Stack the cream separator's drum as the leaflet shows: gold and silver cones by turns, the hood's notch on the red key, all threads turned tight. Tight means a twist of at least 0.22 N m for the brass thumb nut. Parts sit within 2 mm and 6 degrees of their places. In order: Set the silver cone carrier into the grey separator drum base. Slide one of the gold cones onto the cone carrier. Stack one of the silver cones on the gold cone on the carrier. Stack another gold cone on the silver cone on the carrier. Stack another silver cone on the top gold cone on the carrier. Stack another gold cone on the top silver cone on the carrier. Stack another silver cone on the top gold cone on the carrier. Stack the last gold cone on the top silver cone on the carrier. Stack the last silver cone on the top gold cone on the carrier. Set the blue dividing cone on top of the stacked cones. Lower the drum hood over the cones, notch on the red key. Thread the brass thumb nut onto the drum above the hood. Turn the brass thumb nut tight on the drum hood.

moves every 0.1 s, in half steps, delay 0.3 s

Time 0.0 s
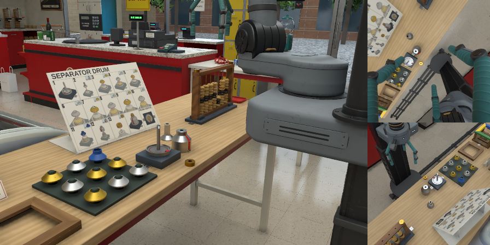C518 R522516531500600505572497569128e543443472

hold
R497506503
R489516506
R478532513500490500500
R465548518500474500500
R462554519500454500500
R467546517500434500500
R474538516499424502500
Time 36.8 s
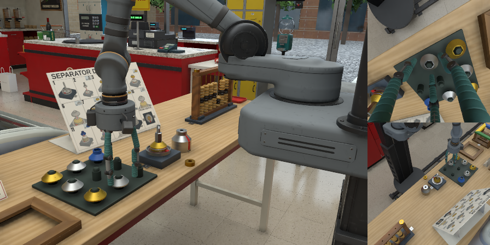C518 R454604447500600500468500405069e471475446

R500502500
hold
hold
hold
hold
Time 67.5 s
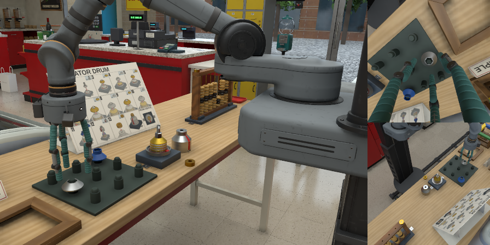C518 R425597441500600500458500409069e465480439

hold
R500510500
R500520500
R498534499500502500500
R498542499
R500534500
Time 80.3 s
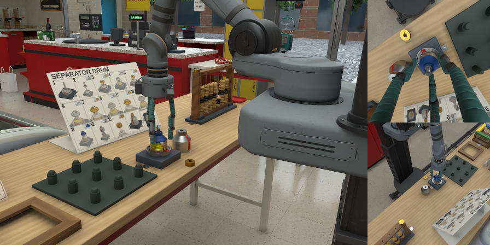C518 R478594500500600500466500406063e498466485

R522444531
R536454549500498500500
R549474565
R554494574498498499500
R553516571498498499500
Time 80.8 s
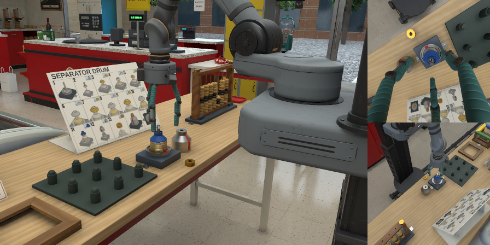C518 R483580506500600500467500406090e508458484

R545532564500498500500
R532546543
R518550525
R507538509
R501520503
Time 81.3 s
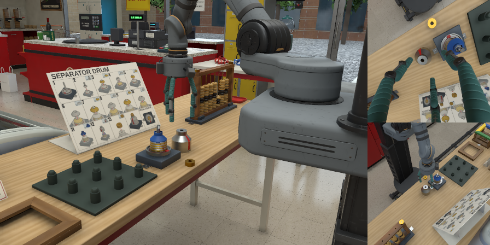C518 R496585523500600499468499405090e516463497

R500508500
hold
hold
hold
hold
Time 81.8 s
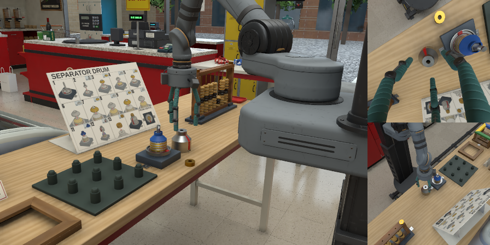C518 R497591525500600500468500405090e515467500

R501508498
R501518498
R500536500
R502550501
R502554501
R502548501
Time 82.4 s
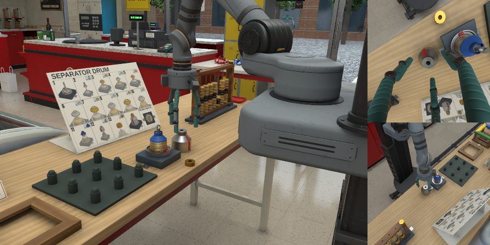C518 R497594524500600500468500405090e513469502

R502532501
R502516501
R500506500
hold
hold
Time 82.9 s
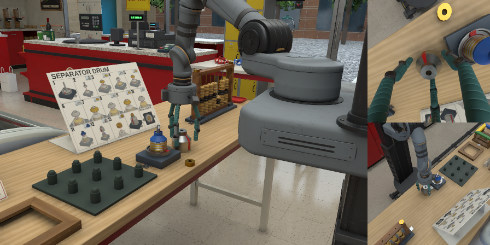C518 R497606524500600500468500405090e510477507

R500502500500500500472
hold
hold
hold
hold
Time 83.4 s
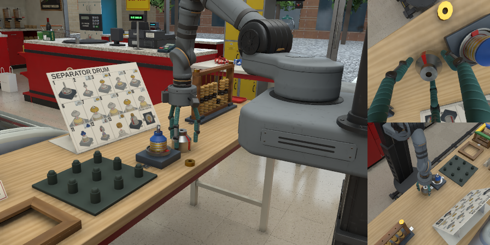C518 R497606524500600500468500405082e510478507

hold
hold
hold
R500488500
R500472500
R501446498
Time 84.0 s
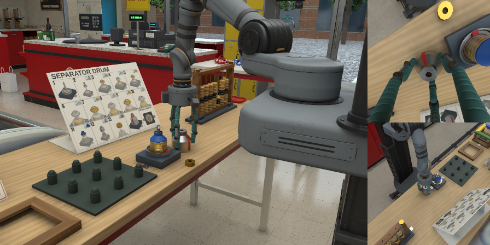C518 R497606524500600500468500405070e510478507

R501422498
R498406495500496500500
R491398490500494500500e535438450
R478404474500494500500
R466420456498494499500
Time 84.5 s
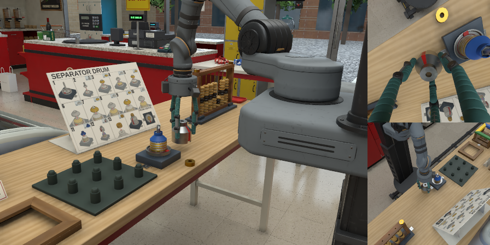C518 R497593524500600500468500405070e515465499

R451450435499492497500
R436476423501492498500
R438494423500494500500
R448504431497496501500
R466524456497496501500
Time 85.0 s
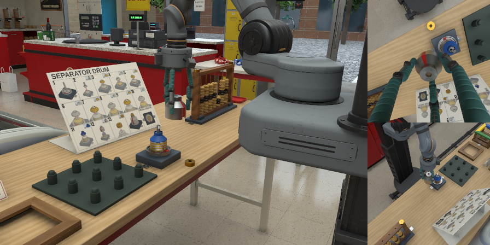C518 R488572512500600500475500403070e515454483

R482546480
R494562493
R499566497
R500550500
R502528501502500501500
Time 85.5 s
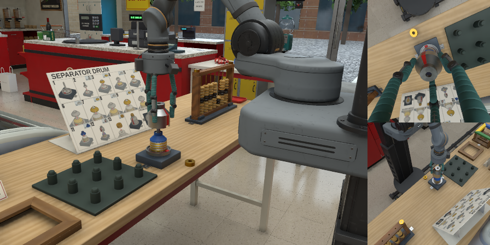C518 R478579500500600500478500402070e505459481

R502510501
hold
hold
hold
hold
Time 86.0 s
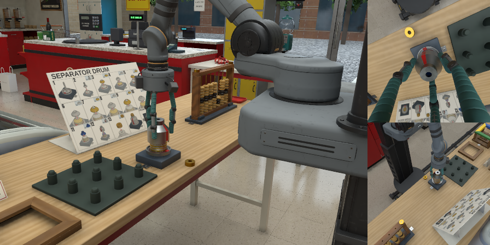C518 R478589500500600500478500402070e501463483

R500506500500502500500
R500514500
R500520500
R500520500
R500520500
R500518500
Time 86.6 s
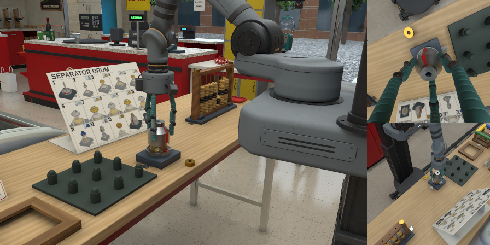C518 R478592500500600500477500403070e499465484

R500516500
R500512500
R500506500
hold
hold
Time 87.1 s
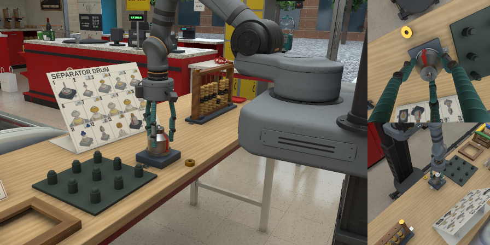C518 R478597500500600500477500403070e497469486

hold
hold
R500500500500500500512
hold
hold
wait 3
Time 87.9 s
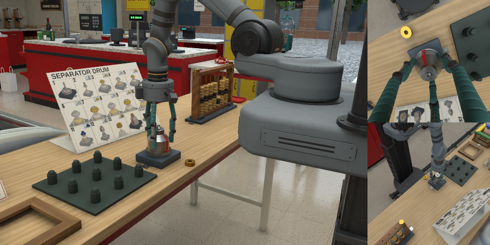C518 R478597500500600500477500403078e497469486

R500494500
R500484500
R500464500
R500442500
R510434497500490500500
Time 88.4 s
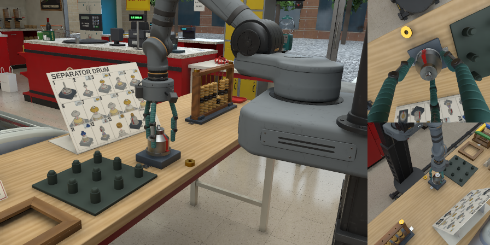C518 R478595500500600500477500403083e497468486

R527438492500472500500
R551454486498454499471
R575474479498440499500
R588500475498432499500
R585524476501430498500
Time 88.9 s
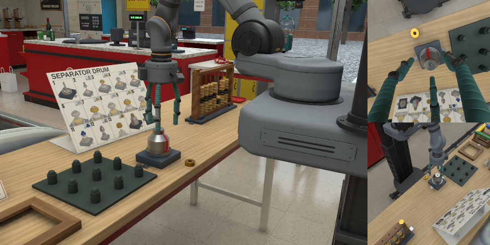C518 R484580498499600500497500400081e509456480

R568552482501434498500e509524525
R544578488498436499500e483552543
R525588493498450499500e463568543
R510580497498476499500
R499558497500494500500
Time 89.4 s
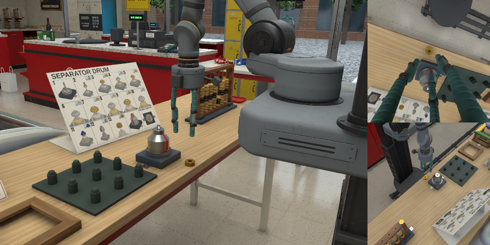C518 R503590492499600500558501418054e515459484

R498536499500500500500
R502518501
hold
hold
hold
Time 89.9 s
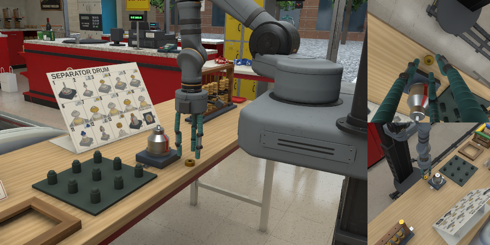C518 R504604492500600500566500425054e506471490

hold
Re540506482
hold
hold
hold
hold
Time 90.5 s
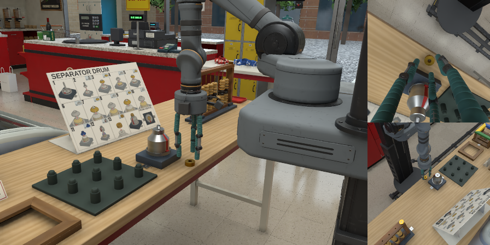C518 R504604492500600500566500425054e511472488

hold
hold
R502498501
hold
R500500500
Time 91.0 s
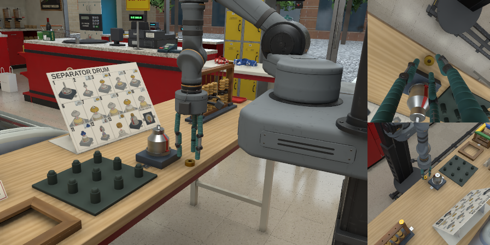C518 R504604492500600500566500425054e512472488

hold
hold
R500508500
R500516500500498500500
R498526499e482522508
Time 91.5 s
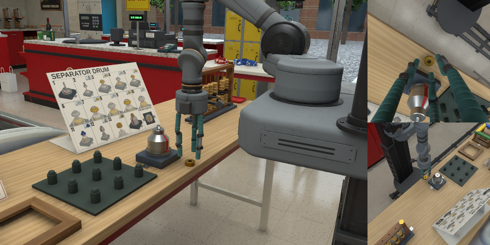C518 R504604492500600500566500425054e511472488

R499532497500498500500e477528510
R499526497
R501514498
R500504500
hold
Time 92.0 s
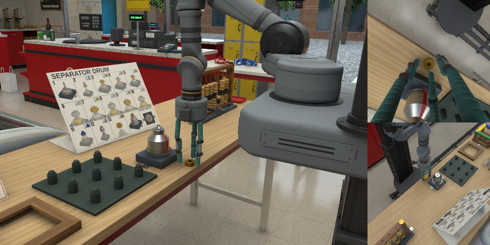C518 R504610492500600500567500426054e507478490

hold
hold
hold
hold
R498502499
hold
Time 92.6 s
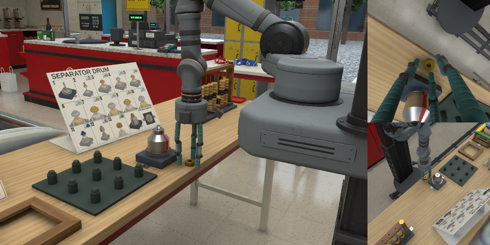C518 R504611492500600500567500426054e507478490

hold
hold
R501500498500500500471
R500502500
R500502500
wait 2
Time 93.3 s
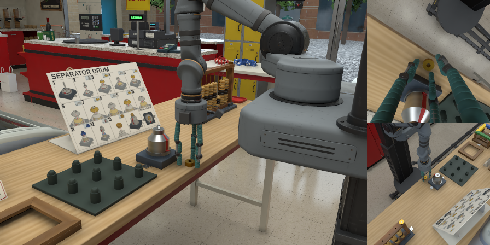C518 R504612492500600500567500426046e506479490

hold
hold
hold
R500488500
R500474500
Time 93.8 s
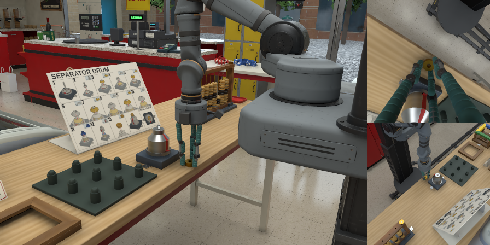C518 R504612492500600500567500426032e506479490

R500454500500498500500
R500438500500490500500
R500434500500468500500e551446475
R500440500500444500500e554454474
R497446501498432499500
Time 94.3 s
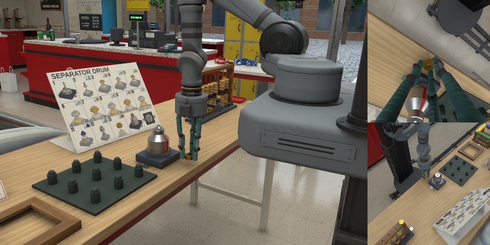C518 R504602492500600500570500428032e511470487

R495450502498428499500
R488452504500428500500
R485454505500428500500
R480456507500428500500
R470462510500426500500
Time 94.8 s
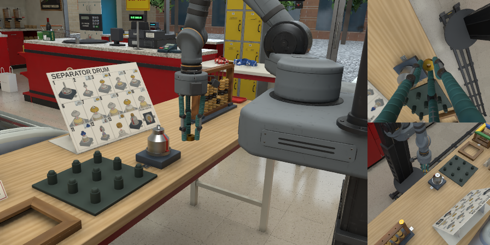C518 R503587492500600500598500482032e523458481

R463470511500426500500
R455480514500428500500
R446490517500438500500
R439496518500450500500
R436502519500470500500
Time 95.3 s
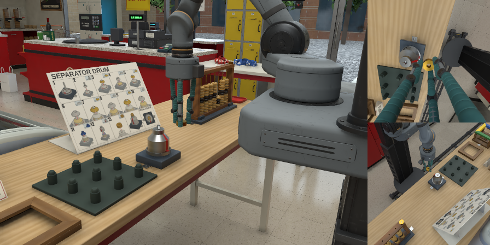C518 R493577495500600500584500554032e524455479

R439506518
R458510513
R480510507
R495506502501500503500
R500502500
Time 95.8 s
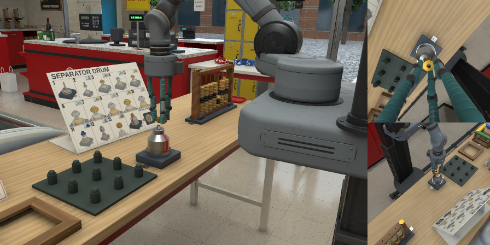C518 R479578499501600499573500569032e514461482

hold
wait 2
R500502500
R500506500
R500510500
R500510500
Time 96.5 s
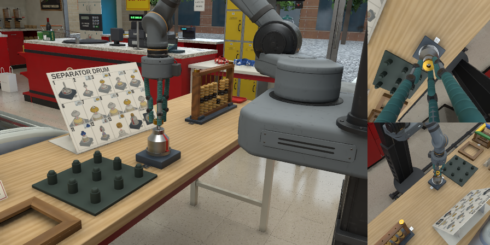C518 R478579500500600500573500569032e513462482

R500508500
R500506500
hold
R499502502500508500500
R499502502500550500500
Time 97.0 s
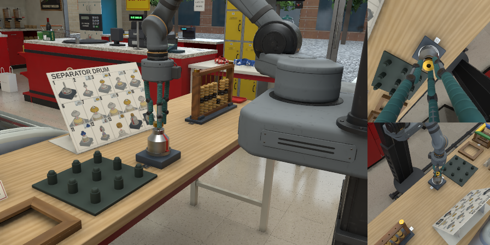C518 R478582500500600500573500569032e512463482

R499502502500594500500
R499502502500614500500
R499502502500616500500
R497502501501616498500
R497502501501618498500e499500497
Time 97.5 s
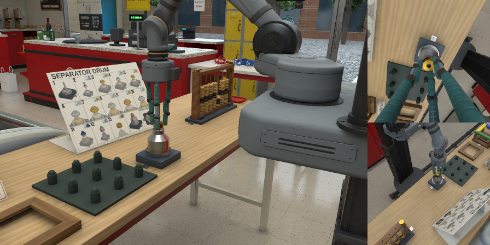C518 R478582500500600500599500516032e511463483

R499502502500618500500
R499502502500616500500
R499502502501616498500
R497502501501618498500
R499500502502618501500
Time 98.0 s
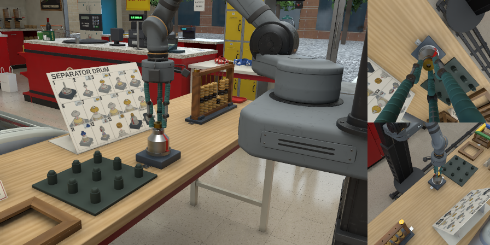C518 R478582500500600500567500426032e510462482

R499500502502616501500
R499500502501616498500
R497500501501618498500
R497500501500618500500
R500500500502616501500
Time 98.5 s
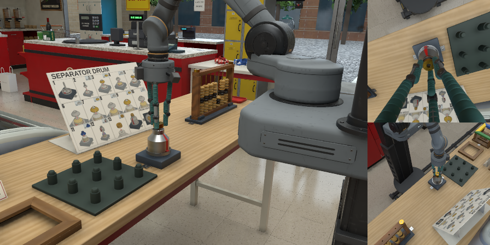C518 R478582500500600500453500412032e509461482

R500500500503616499500
R497500501500618500500
R497500501500618500500e499500502
R498500499500616500500
R500500500500616500500
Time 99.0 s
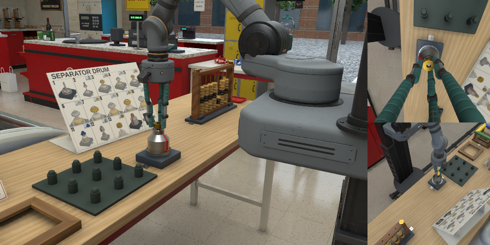C518 R478582500500600500400500493032e507460481

R498500499501618498500
R498500499501618498500
R498500499501616498500
R498500499501616498500
R498500499501608498500
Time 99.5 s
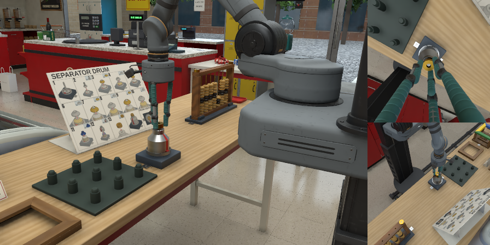C518 R478582500500600500450500587032e505460481

R498500499500568500500
R498500499500524500500
hold
hold
R498500499500498500510
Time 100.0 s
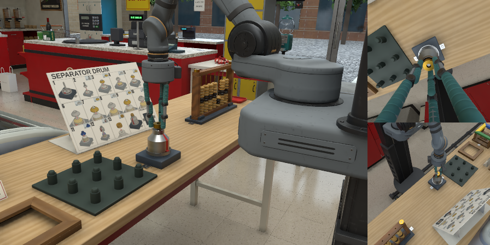C518 R478582500500600500533500594032e504459480

hold
hold
hold
R502500501500492500500
R502500501500452500500
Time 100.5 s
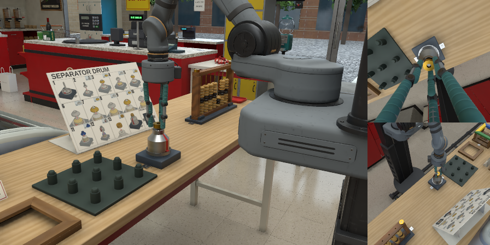C518 R478582500500600500533500595040e504459480

R500498500500410500500
R500498500500392500500
R500498500500388500500
R500498500500388500500
R500498500499388502500
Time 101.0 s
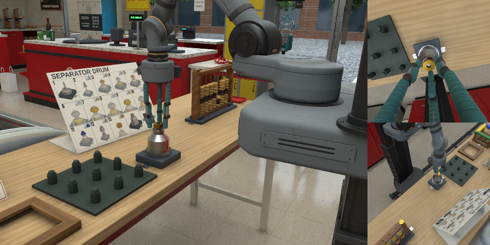C518 R478582500500600500487500599042e505459480

R500498500497388501500e515504506
R500500500498388499500
R500500500500388500500
R500500500499388502500
R500500500499388502500
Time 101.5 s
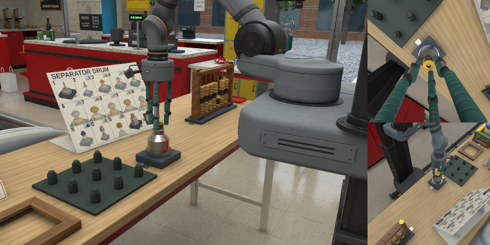C518 R478581500500600500407500536042e507460481

R502500501500388500500
R499500502500388500500
R498500499498388499500
R500500500498388499500
R502500501500388500500
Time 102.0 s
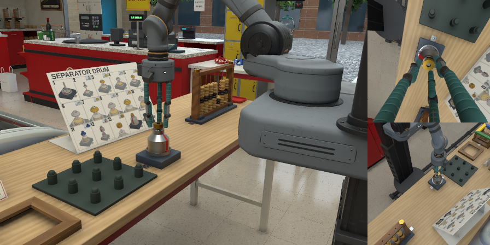C518 R478581500500600501423500436042e509460481

R500500500500388500500
R500500500498388499500
R500500500498388499500
R500500500499388502500
R500500500499388502500
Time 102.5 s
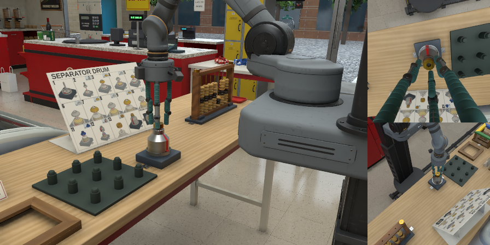C518 R478581500500600500520500402042e510461482

R500500500500394500484
R500500500500434500500
hold
R500500500500498500500
hold
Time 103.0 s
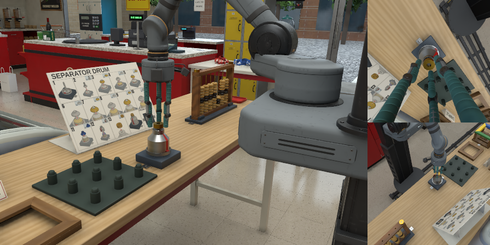C518 R478581500500600500593500464041e511462482

hold
R499500502500508500500
R499500502500548500500e504504501
R499500502500590500500
R499500502500610500500
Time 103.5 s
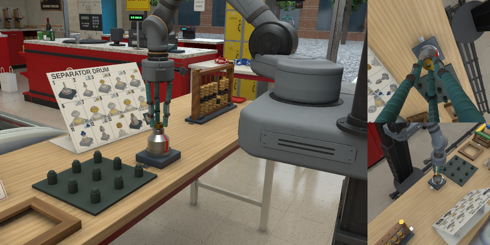C518 R478581500500600500594500467032e511462482

R497500501501612498500
R497500501501612498500
R499500502500612500500
R499500502502612501500
R499500502502612501500
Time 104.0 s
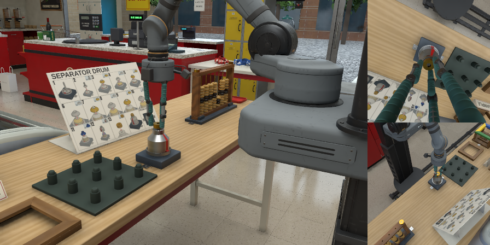C518 R478581500500600500524500403032e510462482

R497500501500612500500
R497500501500612500500
R497500501502612501500
R498500499500612500500
R499500502500612500500e499500502
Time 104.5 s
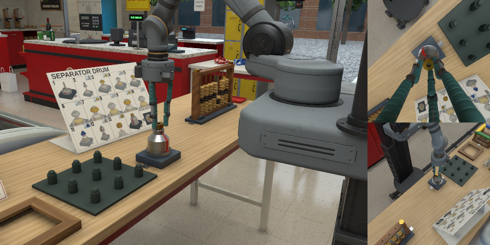C518 R478582500500600500434500425032e508461482

R497500501501614498500
R498500499501614498500
R498500499503612499500
R498500499502612501500
R498500499500612500500
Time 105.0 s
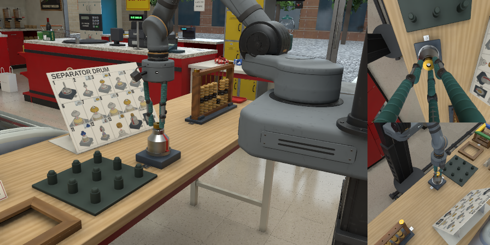C518 R478582500500600500405500532032e507460481

R498500499500612500500
R498500499500612500500
R498500499501612498500
R498500499501604498500
R498500499500564500500
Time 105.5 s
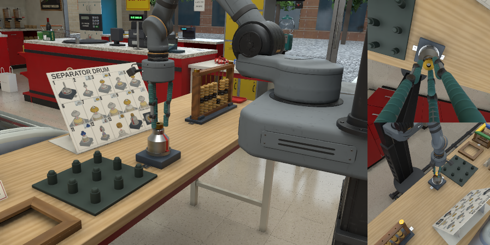C518 R478582500500600500472500596032e505459480

R498500499500522500500
R498500499500504500500
hold
R498500499500500500510
hold
